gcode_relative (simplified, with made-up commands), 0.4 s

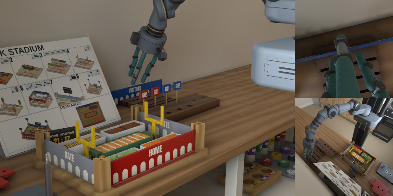R 833 -149 93, 46 1 -89, 46 -86 23, 45. Base. Camera -331 953 456, 68 -68 -27, -71 -71 0

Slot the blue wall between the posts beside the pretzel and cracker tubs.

G91 G1 X-6.4 Y0.5 Z-4.5 A-0.3 B-0.4 C0.0 S45.4
